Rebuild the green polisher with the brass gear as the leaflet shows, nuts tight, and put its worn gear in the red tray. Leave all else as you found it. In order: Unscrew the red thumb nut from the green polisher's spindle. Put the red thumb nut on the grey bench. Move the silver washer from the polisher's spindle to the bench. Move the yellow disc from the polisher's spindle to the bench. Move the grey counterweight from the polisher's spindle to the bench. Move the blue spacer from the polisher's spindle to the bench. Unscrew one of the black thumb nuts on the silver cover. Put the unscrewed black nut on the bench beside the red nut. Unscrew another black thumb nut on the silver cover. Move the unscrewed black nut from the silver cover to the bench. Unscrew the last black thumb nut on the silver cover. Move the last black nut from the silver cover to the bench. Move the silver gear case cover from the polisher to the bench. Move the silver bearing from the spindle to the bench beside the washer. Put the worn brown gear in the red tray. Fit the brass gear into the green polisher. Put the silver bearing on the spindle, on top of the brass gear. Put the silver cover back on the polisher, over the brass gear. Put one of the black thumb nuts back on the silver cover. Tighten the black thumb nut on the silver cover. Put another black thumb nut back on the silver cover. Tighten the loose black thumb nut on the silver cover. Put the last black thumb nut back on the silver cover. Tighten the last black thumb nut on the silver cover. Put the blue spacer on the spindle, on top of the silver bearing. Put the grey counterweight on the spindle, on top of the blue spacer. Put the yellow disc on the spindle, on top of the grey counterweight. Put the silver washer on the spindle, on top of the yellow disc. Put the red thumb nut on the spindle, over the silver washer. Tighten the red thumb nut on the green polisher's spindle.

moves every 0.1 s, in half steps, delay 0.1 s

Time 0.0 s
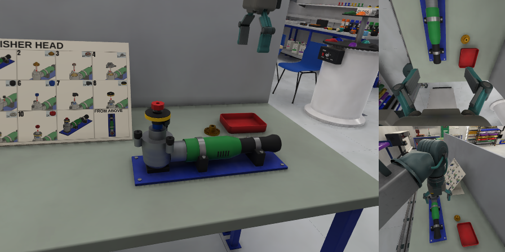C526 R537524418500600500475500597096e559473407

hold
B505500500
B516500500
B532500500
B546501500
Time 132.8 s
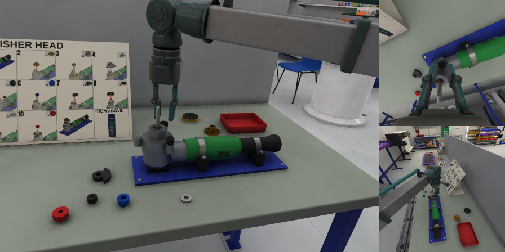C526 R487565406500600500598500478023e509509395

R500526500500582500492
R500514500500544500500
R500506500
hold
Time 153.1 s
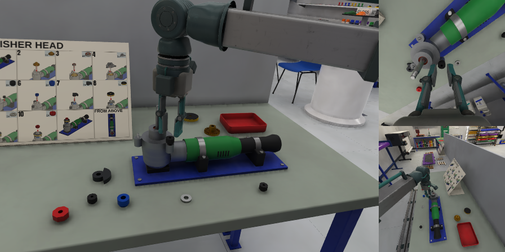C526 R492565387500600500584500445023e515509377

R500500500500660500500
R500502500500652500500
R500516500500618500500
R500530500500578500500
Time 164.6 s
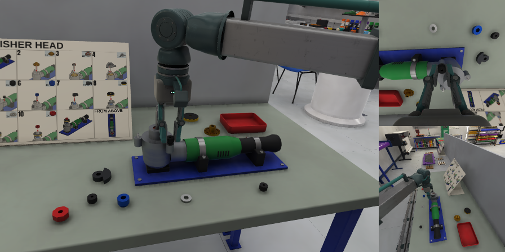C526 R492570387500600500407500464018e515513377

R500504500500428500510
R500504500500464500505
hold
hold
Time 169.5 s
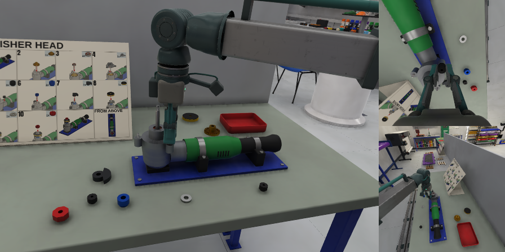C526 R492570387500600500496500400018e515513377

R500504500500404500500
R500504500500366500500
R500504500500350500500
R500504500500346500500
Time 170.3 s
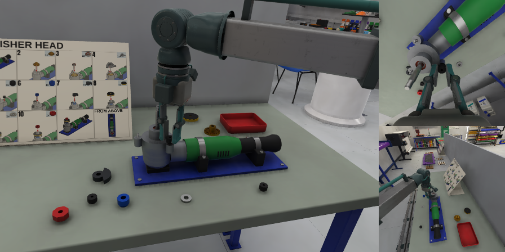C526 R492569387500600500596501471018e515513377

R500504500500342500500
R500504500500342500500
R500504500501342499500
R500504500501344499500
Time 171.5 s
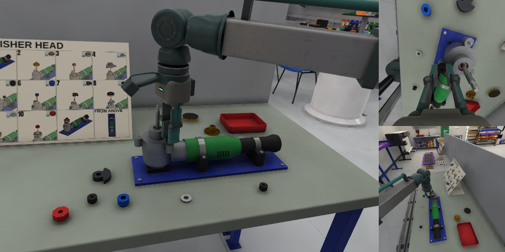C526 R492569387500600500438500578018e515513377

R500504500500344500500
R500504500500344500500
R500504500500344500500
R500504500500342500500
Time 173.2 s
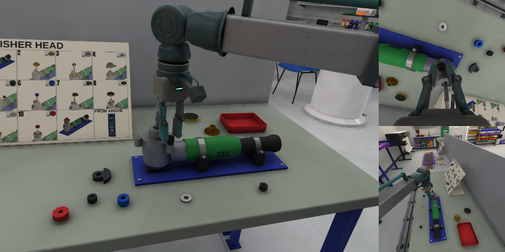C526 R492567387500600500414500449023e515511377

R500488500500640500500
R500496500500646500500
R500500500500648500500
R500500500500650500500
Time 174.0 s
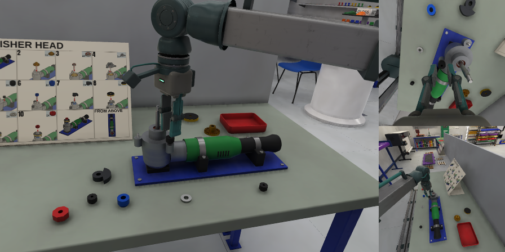C526 R492565387500600500447500585023e515509377

R500502500499650501500
R500516500499654501500
R500530500500652500500
R500534500499622499500
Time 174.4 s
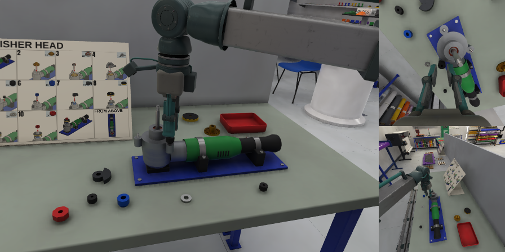C526 R492565387499600500526500596023e515509377

R500526500500582500500
R500514500500544500500
R500506500500520500492
hold
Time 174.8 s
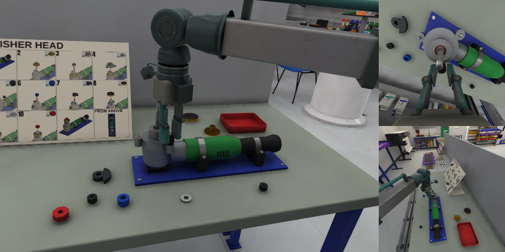C526 R492570387500600500573500568023e515513377

R500502500
hold
R500500500500492500500
R500500500500452500500
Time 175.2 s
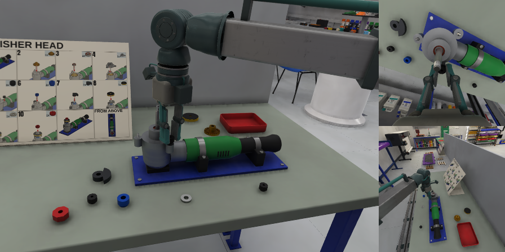C526 R492570387500600500575500566018e515513377

R500500500500406500496
R500500500500370500500
R500500500500354500500
R500500500500348500500
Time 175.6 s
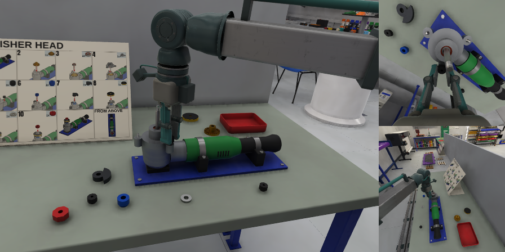C526 R492570387500600500545500589018e515513377

R500500500500346500500
R500500500500344500500
R500498500500344500500
R500498500500344500500
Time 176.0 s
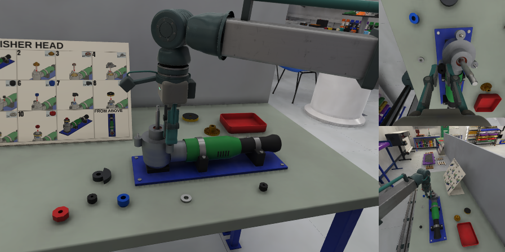C526 R492570387500600500464500593018e515513377

R500498500500346500500
R500498500501346501500
R500498500501346501500
R500498500501346501500
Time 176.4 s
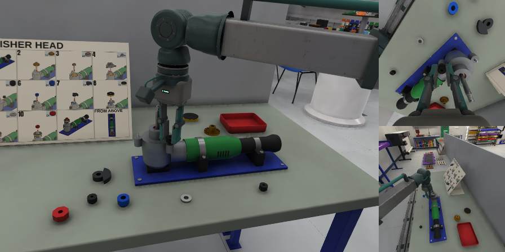C526 R492570387500600500406500535018e515513377

R500498500501344501500
R500498500500344500500
R500496500500352500500
R500496500500392500500
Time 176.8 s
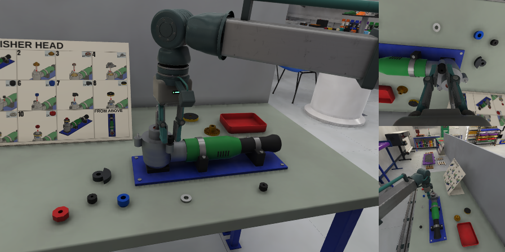C526 R492570387500600500412500453018e515513377

hold
hold
R500502500500492500500
hold
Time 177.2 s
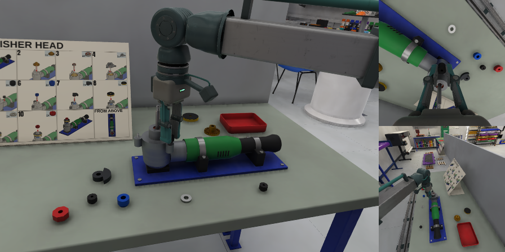C526 R492569387500600500443500418018e515513377

hold
hold
R500480500
R503460500500502500500
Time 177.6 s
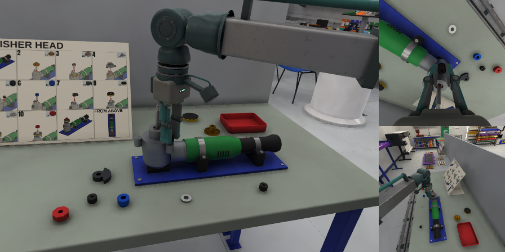C526 R492569387500600500444500417018e515513377

R507442499500510500500
R517438495500526500500
R538450488500560500500
R563470481500596500500
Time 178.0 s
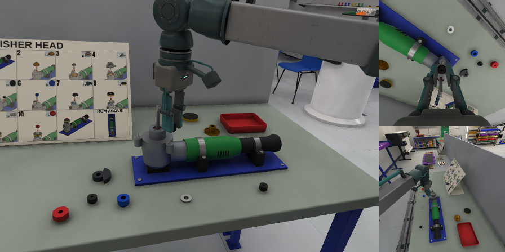C526 R493561386500600500437500422018e516507377

R581488475500624500500
R591496473500638500500
R594500471500644500500
R594500471500646500500
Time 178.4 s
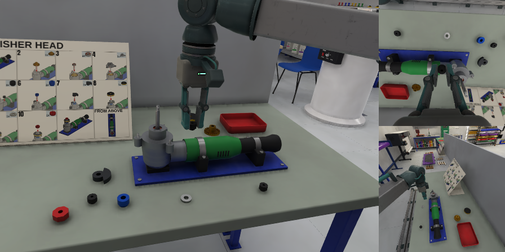C526 R506558383499600500403500476018e527504373

R594506471499646499500
R594514471499646499500
R592536472499646499500
R590562472500640500500
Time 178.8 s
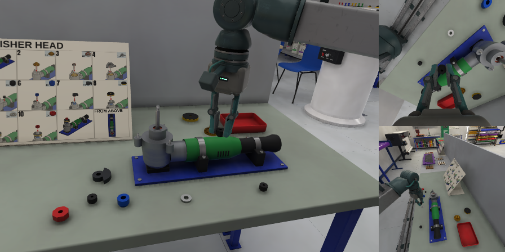C526 R521560378500600500415500553018e542504369

R575592477500618500500
R558614483500592500500
R537626489500560500500
R521624493500534500500
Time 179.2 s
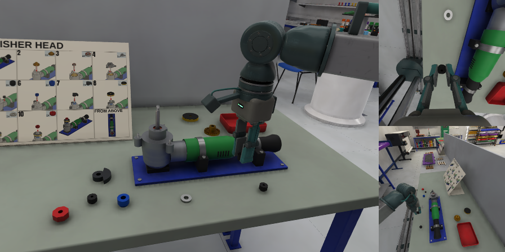C526 R532574374500600500463500593018e554515364

R510608496500516500500
R504586499
R501562501
R500544500
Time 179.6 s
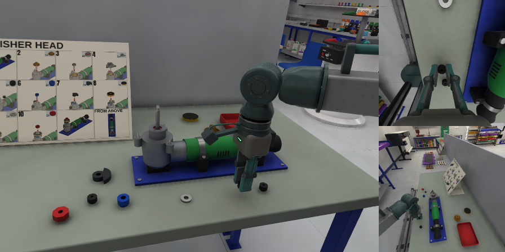C526 R534591374500600500473500596018e557530364

R500528500
hold
hold
hold
R500504500500500500512
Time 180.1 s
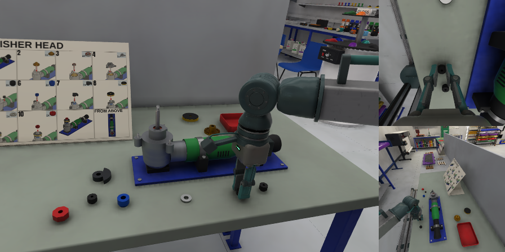C526 R534595374500600500473500596018e557535364

hold
hold
hold
hold
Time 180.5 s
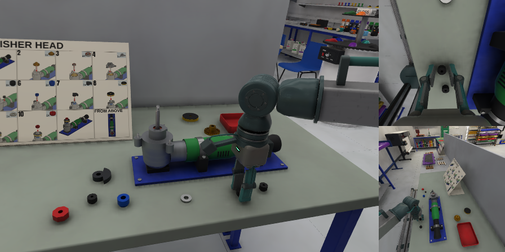C526 R534595374500600500473500596030e557536364

hold
hold
R500500500
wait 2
R500478500
R500450500500500500523
R500414500
R500388500
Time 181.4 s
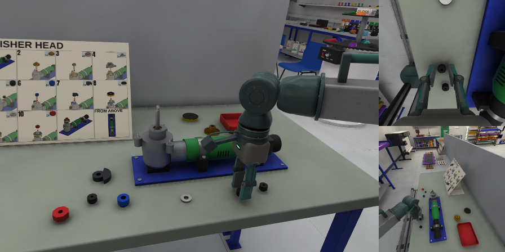C526 R534593374500600500473500596030e557533364

R499370501
R493362504500502500500
R480362508499504499500
R464368515499508499500
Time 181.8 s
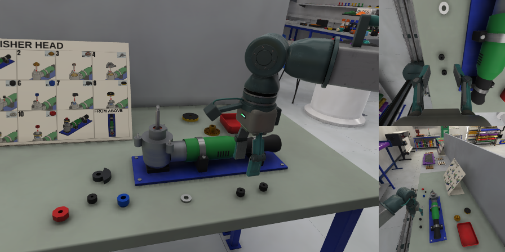C526 R534571374499600500474499596053e556512364

R442380523499514499500
R420396533500518500500
R399420542500524500500
R383442549500526500500
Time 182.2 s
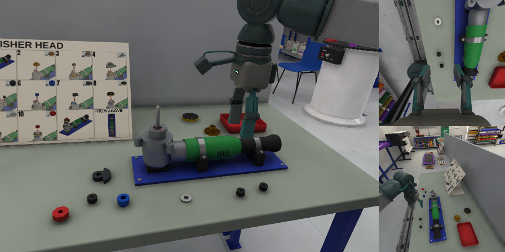C526 R526554377500600500479500598053e549500367

R375466552500528500500
R370482553500530500500
R369492554500530500500
R372500554500530500500
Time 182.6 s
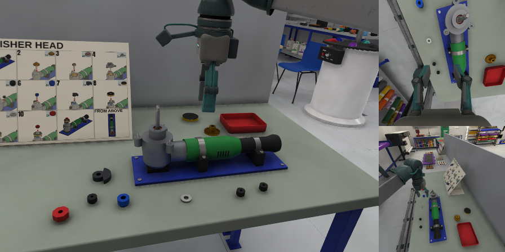C526 R508546385500600500494500600053e530493375

R382510550500526500500
R402524542500522500500
R434546527501516501500
R464566515
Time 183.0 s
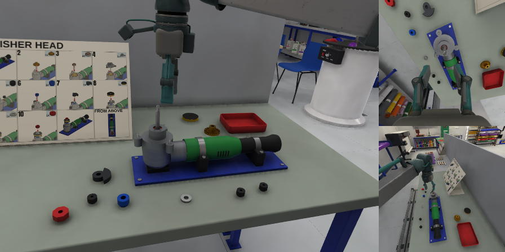C526 R488547393500600500509500600053e511493383

R486580505
R496584501
R500582500
R500572500
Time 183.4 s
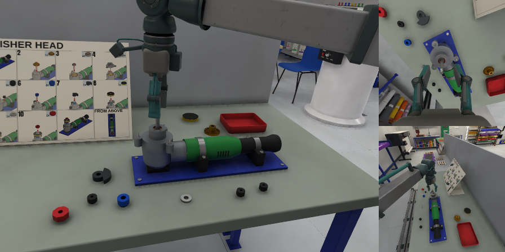C526 R484559395500600500513500599053e507503385

R500558500
R500542500
R500526500
hold
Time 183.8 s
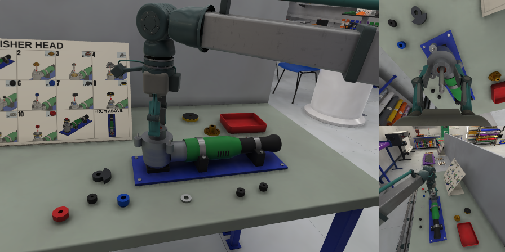C526 R484569395500600500513500599053e507512385

hold
hold
hold
R500500500500500500486
hold
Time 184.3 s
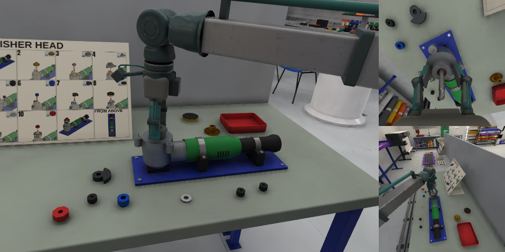C526 R484570395500600500513500599053e507514385

hold
hold
R500500500500500500496
hold
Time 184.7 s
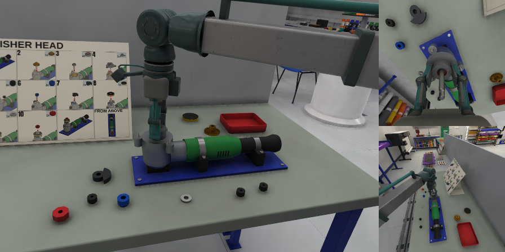C526 R484570395500600500513500599041e507514385

R500490500
R500472500
R500450500
R500434500
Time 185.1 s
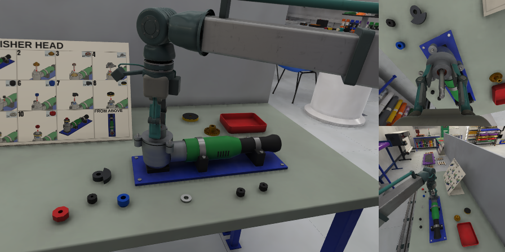C526 R484569395500600500513500599041e507513385

R500428500
R500424500
R500424500
R500424500
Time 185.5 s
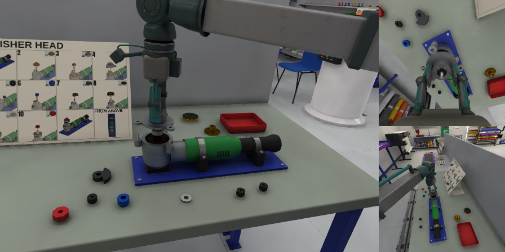C526 R484557395500600500513500599041e507501385

R501428510
R504436527
R508450557
R513470591
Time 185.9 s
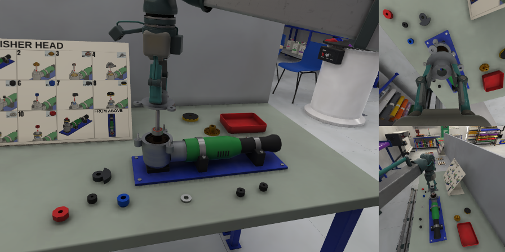C526 R484547396500600500513500599041e507493386

R516488618
R519498632
R519510635
R519522635
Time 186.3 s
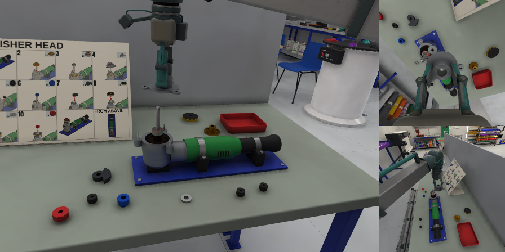C526 R486543412500600500513500599041e508490401

R518542628
R516566618
R514590598
R510608577
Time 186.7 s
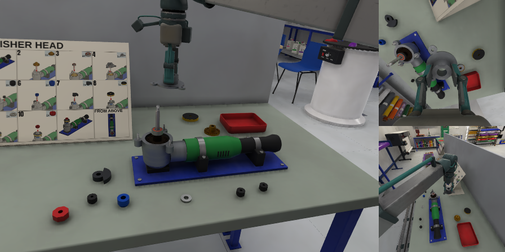C526 R489549433500600500513500599041e510495419

R508622554
R505632531
R503634514
R500630506
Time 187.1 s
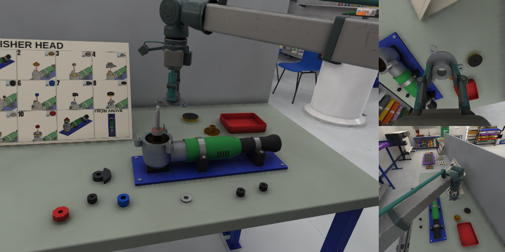C526 R490567443500600500513500599041e511511429

R500616503
R501596501
R500572500
R501550499
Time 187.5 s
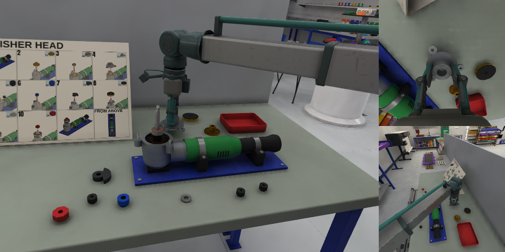C526 R490587444500600500513500599041e511529430

R500532500
R500518500
R500508500
hold
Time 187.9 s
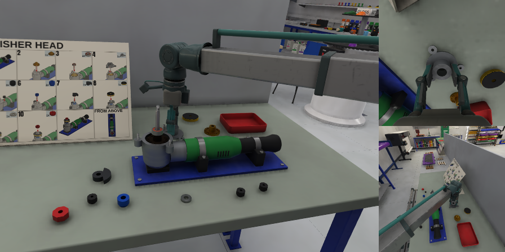C526 R490593444500600500513500599041e511535429

hold
R500504500500500500512
hold
R500502500
hold
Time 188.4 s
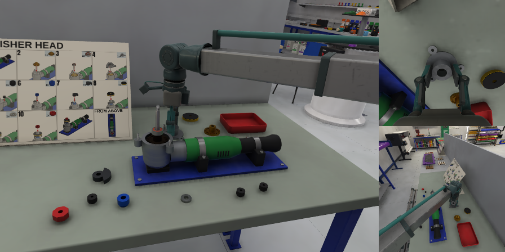C526 R490594444500600500513500599053e511535430

hold
hold
hold
R500476500
R500450500500500500486
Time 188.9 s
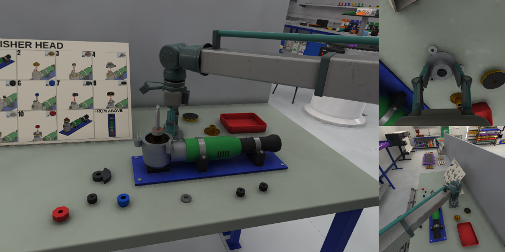C526 R490594444500600500513500599053e511535429

R500410500
R501384499
R500366494
R499360487
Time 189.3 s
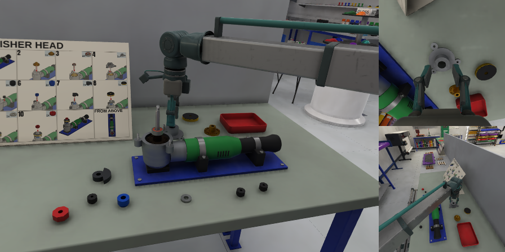C526 R490583444500600500513500599043e511525429

R496362470
R492368452
R490384426
R486402402
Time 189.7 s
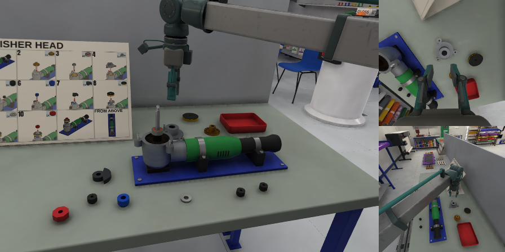C526 R490561440499600500513500599039e511505426

R484430382
R482454370
R483474361
R481488360
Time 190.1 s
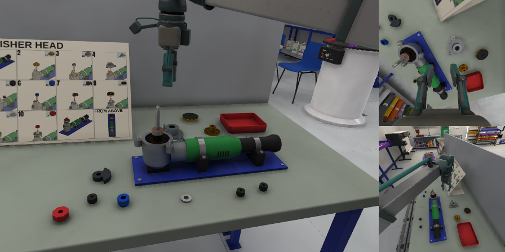C526 R487547421500600501513499599039e509493405

R483502364
R484514377
R487538409
R492560446
